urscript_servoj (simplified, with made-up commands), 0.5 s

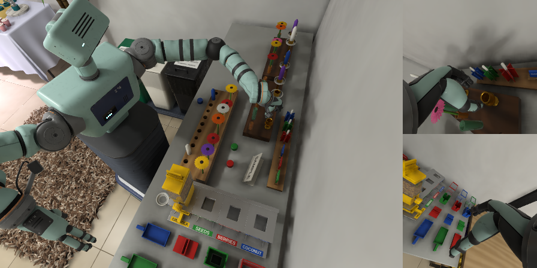R joints 44 127 -12 114 137 -75 51, 429 -366 392, -2 5 -100, 100 -2 -2, 81, tips 13 -10 103, 18 89 104, 3 90 105. L joints 81 60 -66 75 86 -110 131, 645 373 142, 0 0 -100, -46 -89 0, 42, tips 12 -12 104, 18 -67 105, 4 -67 105. Torso joints 191. Base. Camera 746 -255 898, -35 42 -84, 84 54 -7
right: servoj([0.7763, 2.2104, -0.2069, 1.9887, 2.3957, -1.3150, 0.8963])
right: rq_move(0)
right: set_thumb([0.013, -0.010, 0.103])
right: set_index([0.018, 0.089, 0.104])
right: set_middle([0.003, 0.090, 0.105])
left: servoj([1.4096, 1.0487, -1.1534, 1.3155, 1.5011, -1.9120, 2.2846])
left: rq_move(122)
left: set_thumb([0.012, -0.012, 0.104])
left: set_index([0.018, -0.067, 0.105])
left: set_middle([0.004, -0.067, 0.105])
set_torso([0.191])
set_base([0.000, 0.000, 0.0000])

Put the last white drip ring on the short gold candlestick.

right: servoj([0.7805, 2.2115, -0.2110, 1.9895, 2.3965, -1.3143, 0.8953])
left: servoj([1.4212, 1.0708, -1.1475, 1.3946, 1.5265, -1.9409, 2.2910])
left: rq_move(84)
left: set_thumb([0.012, -0.004, 0.104])
left: set_index([0.018, -0.075, 0.105])
left: set_middle([0.004, -0.075, 0.105])
set_base([0.000, 0.000, -0.0002])
